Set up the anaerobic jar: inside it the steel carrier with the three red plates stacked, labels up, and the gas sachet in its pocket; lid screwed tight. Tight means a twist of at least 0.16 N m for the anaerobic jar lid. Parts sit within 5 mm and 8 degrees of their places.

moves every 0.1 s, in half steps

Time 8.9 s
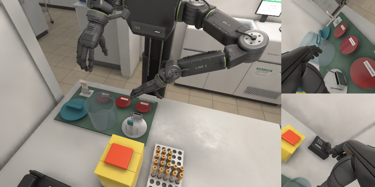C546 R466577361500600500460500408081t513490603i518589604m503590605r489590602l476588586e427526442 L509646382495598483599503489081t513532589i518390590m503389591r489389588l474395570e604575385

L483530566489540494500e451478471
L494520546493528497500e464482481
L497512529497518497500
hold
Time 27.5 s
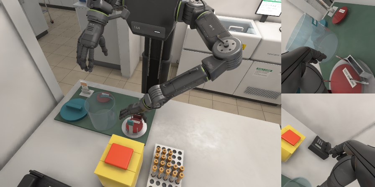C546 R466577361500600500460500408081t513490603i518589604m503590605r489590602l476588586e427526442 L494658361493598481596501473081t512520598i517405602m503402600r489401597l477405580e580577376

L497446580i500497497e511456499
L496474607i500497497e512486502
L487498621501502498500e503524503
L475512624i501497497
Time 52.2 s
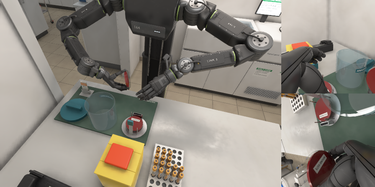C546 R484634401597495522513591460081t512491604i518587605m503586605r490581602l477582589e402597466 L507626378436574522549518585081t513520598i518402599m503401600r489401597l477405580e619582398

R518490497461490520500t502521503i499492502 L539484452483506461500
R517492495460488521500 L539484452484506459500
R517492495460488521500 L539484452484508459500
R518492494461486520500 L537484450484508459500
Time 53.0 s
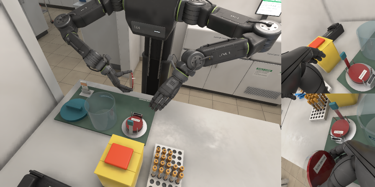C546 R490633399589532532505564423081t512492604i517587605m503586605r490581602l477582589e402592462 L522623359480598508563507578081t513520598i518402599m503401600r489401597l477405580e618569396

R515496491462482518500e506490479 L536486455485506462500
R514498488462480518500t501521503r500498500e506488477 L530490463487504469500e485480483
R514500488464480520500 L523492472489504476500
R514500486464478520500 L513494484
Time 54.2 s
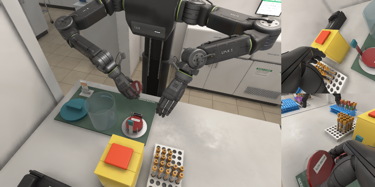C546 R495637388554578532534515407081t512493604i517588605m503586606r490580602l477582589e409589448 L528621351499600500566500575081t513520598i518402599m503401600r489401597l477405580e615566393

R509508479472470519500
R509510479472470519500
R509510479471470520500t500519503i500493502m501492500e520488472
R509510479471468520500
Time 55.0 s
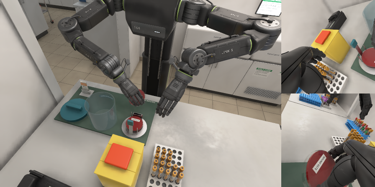C546 R498642379523596517566497425081t512493604i518588605m503586605r490579602l477582589e416588439 L529621351499600500566500575081t513520598i518402599m503401600r489401597l477405580e615566393

R506512477472468519500
R504514475472468519500
R503514474472468519500
R501516473472468519500
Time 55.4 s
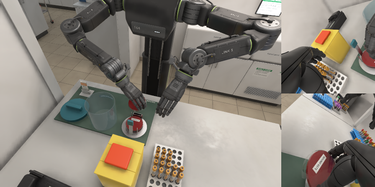C546 R498645374510599503580494440081t512493604i518588605m503586605r490579602l477582589e420588435 L529621351499600500566500575081t513520598i518402599m503401600r489401597l477405580e615566393

R500518472473466517500
R497520469475466516500
R495522465475466516500
R490524461477464515500
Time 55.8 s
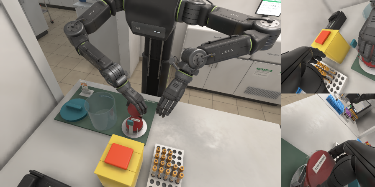C546 R497649367501599489591495459081t512492604i518588605m503586605r490579602l477582589e425589433 L529621351499600500566500575081t513520598i518402599m503401600r489401597l477405580e615566393

R489526460477464515500
R489524463483468512500
R491518470485476509500
R493510484491486505500
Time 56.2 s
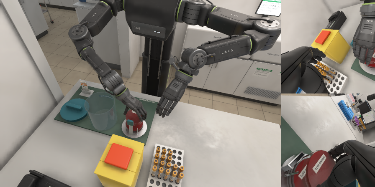C546 R496653360497598479597498477081t512492604i518588605m503586605r490579602l477582589e430593430 L529621351499600500566500575081t513520598i518402599m503401600r489401597l477405580e615566393

R497504495
hold
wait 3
R497496503
L497500503
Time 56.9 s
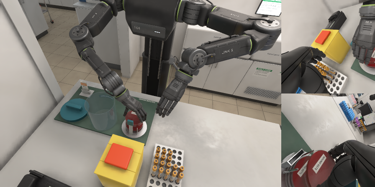C546 R495653359497597478598498479081t512492604i518588605m503586605r490579602l477582589e431593430 L529621351499600500566500575081t513520598i518402599m503401600r489401597l477405580e615566393

Rt501520503i499494502
R497498503
hold
L499498504
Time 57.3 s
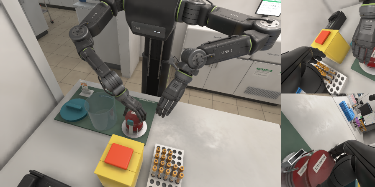C546 R495653359497597478598498479081t513493604i517588605m503587605r490579602l477582589e431593430 L528621351499600500566500575081t513520598i518402599m503401600r489401597l477405580e615566393

hold
R500502503
R500508503499498502500
R502514501
R500520503
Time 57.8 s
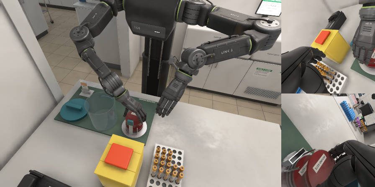C546 R495655359496597477598499479081t513493604i517588605m503587605r490579602l477582589e431594430 L528621352499600500566500575081t513520598i518402599m503401600r489401597l477405580e615566393

R500524503e511510499
R497528503e511510499
R497528503
R499528504
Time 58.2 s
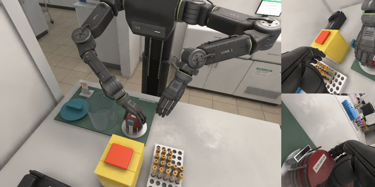C546 R495659359496597477598499480081t513493604i517588605m503587605r490579602l477582589e433596430 L528621352499600500566500575081t513520598i518402599m503401600r489401597l477405580e615566393

R500520503t500509502i500497501m500495501
Rt499500500i500501500m500500501
Rt500499500m500501500r500501500l500501500
Rt500499500i500502500m500502500r500502500
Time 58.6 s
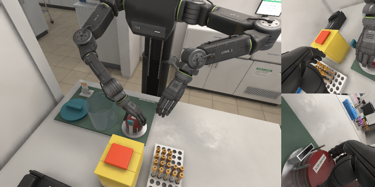C546 R495662359496597477598499480081t513491604i518589604m503588606r490580602l476582589e434597430 L528621352499600500566500575081t513520598i518402599m503401600r489401597l477405580e615566393

Rt500499500i500503499r500503500l500502499
Rt500498499i500503498m500503499r500504500l500503499
Rt500492496i500508495m500508496r500512498l500507496
Rt499490495i500507495m500509495r500517495l500508495
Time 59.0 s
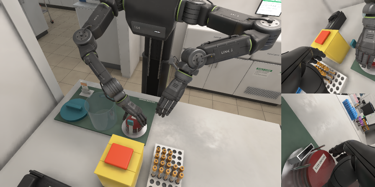C546 R495662359496597477598499479081t513486602i517593603m503594603r489589602l476587586e434597430 L528621352499600500566500575081t513520598i518402599m503401600r489401597l477405580e615566393

Rt500492496i500506496r500512496l500511492
Ri500504497r500506496
Ri500503497r500502498
Ri500503497l500501499
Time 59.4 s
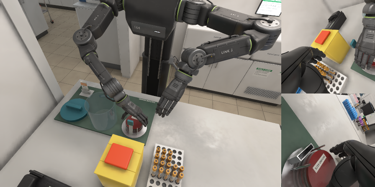C546 R495662359496597477598499479081t513480599i517595602m503599600r489598597l476596579e434597430 L528621352499600500566500575081t513520598i518402599m503401600r489401597l477405580e615566393

Ri500503497
Ri500503497
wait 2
R499486504
R498468506t500504502i501497502m500497502r500498501l500497503
R492442517501508498500t500509505i501486504m500491505r500493505l500492506
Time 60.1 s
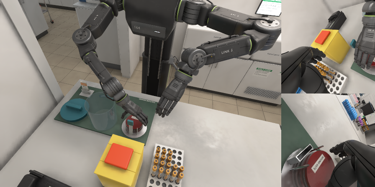C546 R495660359496597477598499479081t513481599i517594602m503598601r489598597l476596580e433596430 L528621352499600500566500575081t513520598i518402599m503401600r489401597l477405580e615566393

R485428531503516497500t500512505i500483503m500487504r500489505l500490507
R473432553504528498500t500512504i500490502m500487503r500488504l500491506
R464446571505538497500t500511502i500492500m500489501r500488501l500492505
R459458583505544497500i500490500m500488500r500489500l500494503
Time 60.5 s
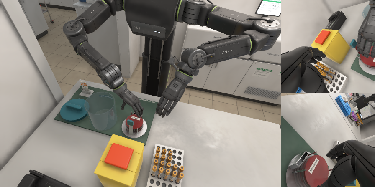C546 R491649367494598479594499465072t513495605i518578606m503583605r489584602l476584588e422588434 L528621352499600500566500575081t513520598i518402599m503401600r489401597l477405580e615566393

R458460584507544495500t500503500i500489500m500488500r500488500l501493503e429472556
R458462584507544495500t500503500i500489500m500488500r500488500l501492503e437482559
R456464583507544495500t500508500i500488500m500488500r500488500l500491502e441488563
R453466580507546495500t500511500i500495500m500488500r500488500l500488501
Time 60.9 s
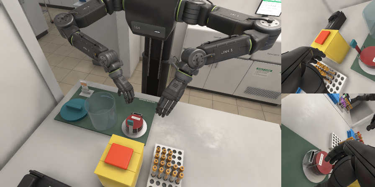C546 R483642381492598484581497441051t513502605i518563606m503567605r489569602l477574592e410584445 L528621352499600500566500575081t513520598i518402599m503401600r489401597l477405580e615566393

R449470577507546495500t500511500i500495500m500495500r500489500l500489500
R442476572507546495500t500510500m500495500r500495500l500490500
R434480565507546495500t500511500r500497500l500497500
R425486561507546495500t500501500i500498500m500498500l500497500
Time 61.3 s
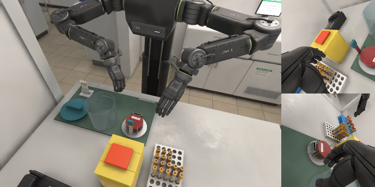C546 R474637394492599490561497421031t513515605i518558606m503559605r489559602l477561592e401585458 L528621352499600500566500575081t513520598i518402599m503401600r489401597l477405580e615566393

R418492554504546495500t500506499i500495499m500497499
R410498548504544495500t500504500i500500499m500499500
R404500543502544494500t500507499i500498500m500499500
R402502542503544493500t500501500i500502500m500501500
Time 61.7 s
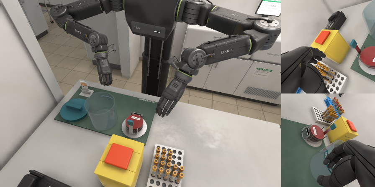C546 R458636402493600494537497407023t513521604i518556605m503557605r490558602l477560592e395584474 L528621352499600500566500575081t513520598i518402599m503401600r489401597l477405580e615566393

R401502541502546494500t499500500e482476586
R402502539502546494500t500499500i500502500e486476584
R402502539502546494500
R402504539502546494500
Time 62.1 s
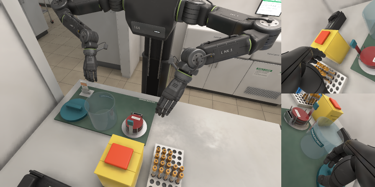C546 R441637409497600497510497401024t513521604i518557605m503558605r490558602l477560592e392580491 L528621352499600500566500575081t513520598i518402599m503401600r489401597l477405580e615566393

R403508540502544494500
R414526536502540494500
R428544529503532497500
R454550519501522498500
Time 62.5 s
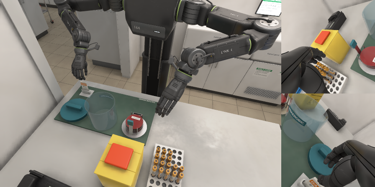C546 R425641415500600498485498401024t513521604i518558605m503558605r490558602l477560592e392578502 L528621352499600500566500575081t513520598i518402599m503401600r489401597l477405580e615566393

R477544510
R493528505
hold
hold
